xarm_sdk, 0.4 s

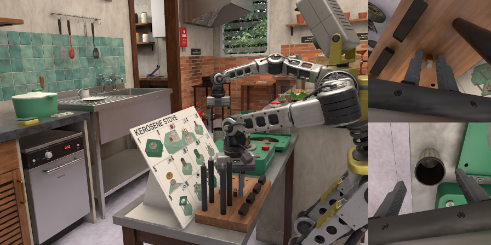R 577 -129 895, -1 0 -100, -95 -30 1, 83. L 311 450 801, 0 0 -100, 89 45 0, 24. Base. Camera 34 1324 1207, 44 -87 -20, -90 -44 -4
right.set_servo_cartesian([576.6, -129.3, 894.9, 179.6, -0.1, -72.5])
right.set_gripper_position(641)
left.set_servo_cartesian([311.3, 449.6, 800.6, 179.9, 0.2, 117.0])
left.set_gripper_position(184)
base.move(0.0, 0.0, 0.0)

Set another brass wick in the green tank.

right.set_servo_cartesian([576.5, -129.3, 895.0, 179.6, -0.1, -72.5])
left.set_servo_cartesian([311.3, 449.4, 800.6, 179.8, 0.2, 117.0])
left.set_gripper_position(0)
